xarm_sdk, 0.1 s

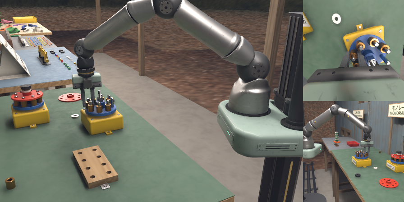R 662 -99 103, 1 0 -100, -97 -26 0, 23. Base. Camera 434 1013 527, -3 -94 -35, -100 3 0
arm.set_servo_cartesian([662.3, -98.9, 102.6, -179.7, -0.1, -75.1])
arm.set_gripper_position(177)
base.move(0.0, 0.0, 0.0)

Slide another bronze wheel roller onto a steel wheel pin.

arm.set_servo_cartesian([662.3, -98.9, 102.6, -179.8, -0.2, -75.1])
arm.set_gripper_position(101)
